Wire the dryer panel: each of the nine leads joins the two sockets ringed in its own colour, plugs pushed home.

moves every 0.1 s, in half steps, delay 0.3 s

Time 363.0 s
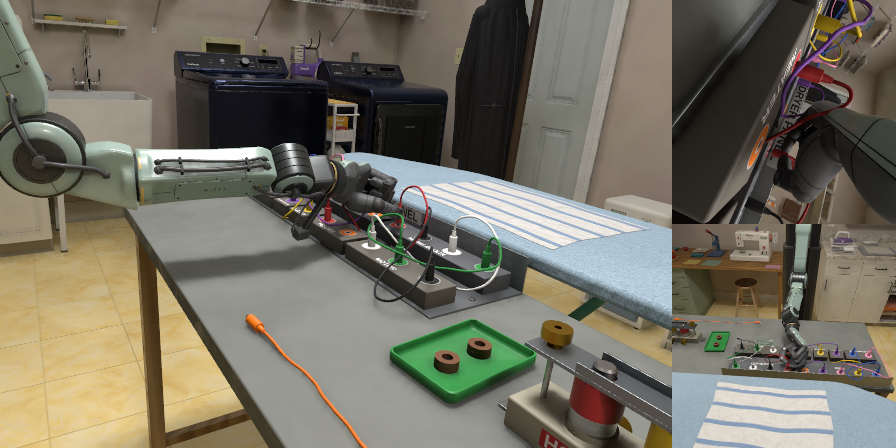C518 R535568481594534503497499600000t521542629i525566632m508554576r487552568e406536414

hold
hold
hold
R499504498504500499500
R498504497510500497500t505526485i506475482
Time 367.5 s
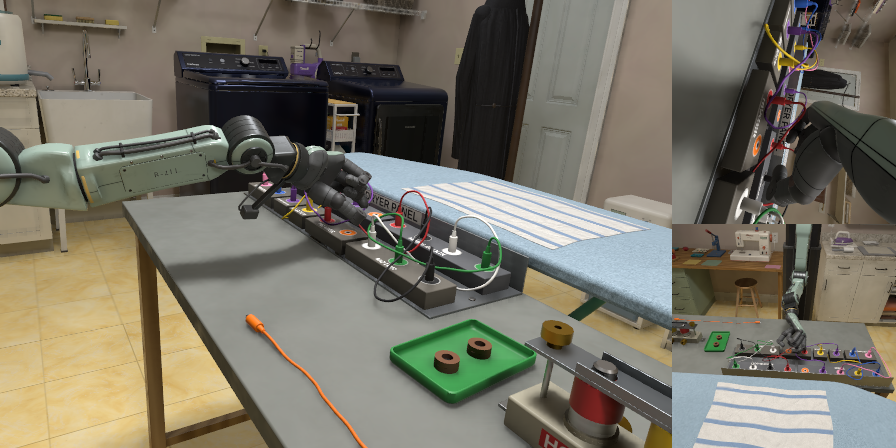C518 R517566466583555493512493599026t522525629i522588630m508552590r487549580e389540406

R464506381518534557500
R464508381521534557500
R465508383524534554500
R466508385526532550500
R467510389528530546500
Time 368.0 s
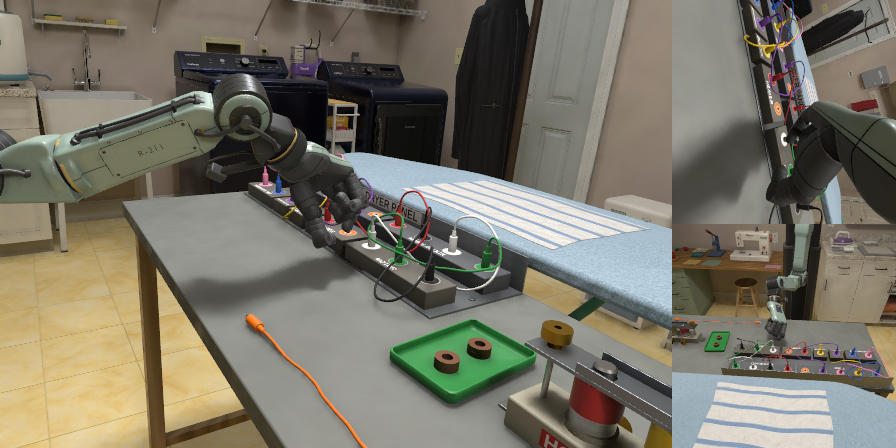C518 R505569434542589485544495589026t522525629i522588630m508552590r487549580e389540404

R467512392530530542500
R469512395531530540500
R468514400532526538500
R472516408533524533500
R477514424527520525500
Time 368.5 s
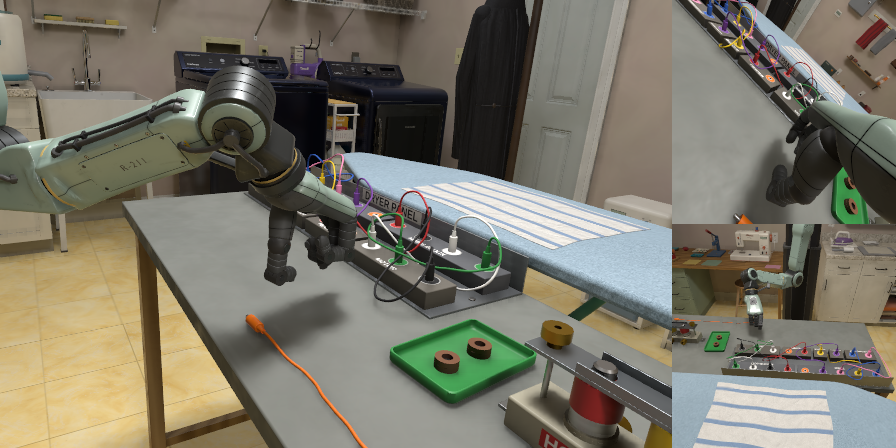C518 R492572402495599509572498569026t522525629i522588630m508552590r487549580e397539397

R483512442521516517500
R488508461514510512500
R493506478508506507500
R498502491502502503500
hold
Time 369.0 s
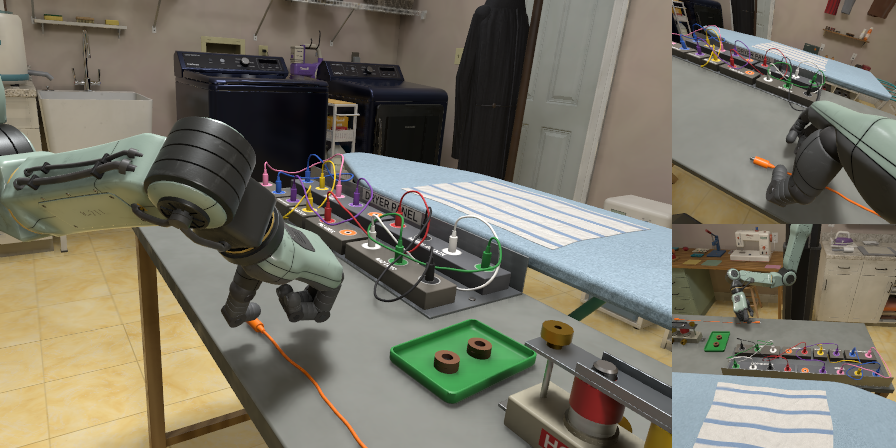C518 R486575385479592533583499555026t522525629i522588630m508552590r487549580e402537389

hold
hold
hold
R495508509500498500500t500502500i500498500
R488518520500496500500t500505500i501495500
R481530528500494500500
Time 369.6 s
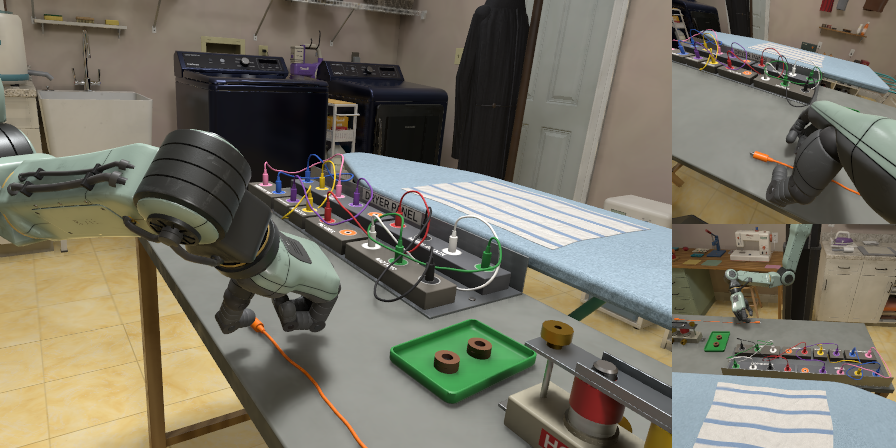C518 R485576383477591536584500554026t522525629i522588630m508552590r487549580e403537388

R479538529500494500500t500504500i501495500
R486534521500496500500i500495500
R493524511t500502500i500495500
Rt500502500i500495500
R497508502t499503501i500496501
